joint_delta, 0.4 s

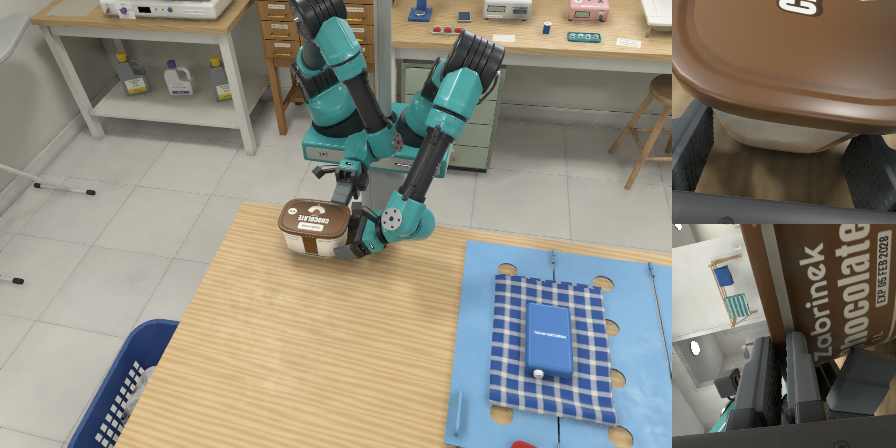R joints -40 49 125 48 -79 -114, 546 24 91, 99 -7 -15, -15 1 -99, 9. L joints -2 46 95 59 52 51, 609 54 29, 4 -89 -46, -100 -4 0, 91. Camera 1467 363 1015, -65 -25 -71, -29 95 -7

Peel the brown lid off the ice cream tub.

R494490507503499495492 L500502500499492496490
